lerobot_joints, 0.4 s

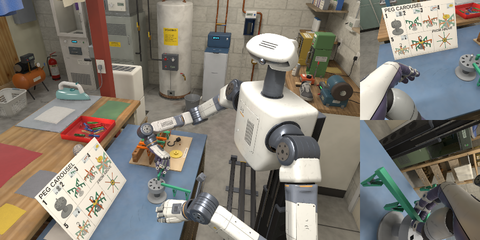R joints 25 42 -30 89 92 -99 -136, 438 -229 119, 20 41 -89, -89 46 1, 5, tips 15 36 124, 23 57 125, 6 56 125, -10 42 56, -22 42 51. L joints 10 41 -19 127 58 -69 30, 428 122 228, -18 -47 -87, -93 36 1, 96, tips 15 12 123, 21 -106 124, 4 -106 125, -13 -107 122, -28 -104 102. Torso joints 878. Base. Camera 559 777 1016, -18 -84 -51, -98 21 1
{"right_j1.pos": 24.6, "right_j2.pos": 42.1, "right_j3.pos": -30.2, "right_j4.pos": 88.8, "right_j5.pos": 92.2, "right_j6.pos": -99.2, "right_j7.pos": -136.2, "right_grip.pos": 6, "right_thumb_x.pos": 15.0, "right_thumb_y.pos": 36.0, "right_thumb_z.pos": 123.9, "right_index_x.pos": 23.4, "right_index_y.pos": 56.9, "right_index_z.pos": 125.1, "right_middle_x.pos": 5.7, "right_middle_y.pos": 55.9, "right_middle_z.pos": 125.1, "right_ring_x.pos": -10.1, "right_ring_y.pos": 42.4, "right_ring_z.pos": 56.1, "right_little_x.pos": -22.0, "right_little_y.pos": 41.9, "right_little_z.pos": 50.8, "left_j1.pos": 9.7, "left_j2.pos": 41.2, "left_j3.pos": -19.2, "left_j4.pos": 126.6, "left_j5.pos": 58.2, "left_j6.pos": -68.8, "left_j7.pos": 29.7, "left_grip.pos": 100, "left_thumb_x.pos": 15.0, "left_thumb_y.pos": 12.0, "left_thumb_z.pos": 123.1, "left_index_x.pos": 21.1, "left_index_y.pos": -105.7, "left_index_z.pos": 124.2, "left_middle_x.pos": 4.0, "left_middle_y.pos": -106.2, "left_middle_z.pos": 125.3, "left_ring_x.pos": -12.6, "left_ring_y.pos": -106.9, "left_ring_z.pos": 121.5, "left_little_x.pos": -28.2, "left_little_y.pos": -104.4, "left_little_z.pos": 102.2, "t1.pos": 877.9, "forward.pos": 0.0, "left.pos": 0.0, "turn_left.pos": 0.0}

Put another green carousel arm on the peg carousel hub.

{"right_j1.pos": 24.2, "right_j2.pos": 41.6, "right_j3.pos": -30.6, "right_j4.pos": 87.5, "right_j5.pos": 91.4, "right_j6.pos": -98.5, "right_j7.pos": -137.5, "right_grip.pos": 0, "right_thumb_x.pos": 15.8, "right_thumb_y.pos": 48.0, "right_thumb_z.pos": 119.9, "right_index_x.pos": 22.6, "right_index_y.pos": 52.3, "right_index_z.pos": 123.4, "right_middle_x.pos": 5.5, "right_middle_y.pos": 49.6, "right_middle_z.pos": 122.1, "right_ring_x.pos": -10.3, "right_ring_y.pos": 42.6, "right_ring_z.pos": 56.0, "right_little_x.pos": -21.5, "right_little_y.pos": 41.5, "right_little_z.pos": 51.0, "left_j1.pos": 9.7, "left_j2.pos": 41.2, "left_j3.pos": -19.2, "left_j4.pos": 126.5, "left_j5.pos": 58.1, "left_j6.pos": -68.8, "left_j7.pos": 29.7, "left_grip.pos": 100, "left_thumb_x.pos": 15.0, "left_thumb_y.pos": 12.0, "left_thumb_z.pos": 123.1, "left_index_x.pos": 21.1, "left_index_y.pos": -105.6, "left_index_z.pos": 124.2, "left_middle_x.pos": 4.0, "left_middle_y.pos": -106.2, "left_middle_z.pos": 125.3, "left_ring_x.pos": -12.6, "left_ring_y.pos": -106.9, "left_ring_z.pos": 121.5, "left_little_x.pos": -28.2, "left_little_y.pos": -104.4, "left_little_z.pos": 102.2, "t1.pos": 877.9, "forward.pos": 0.0, "left.pos": 0.0, "turn_left.pos": 0.0}
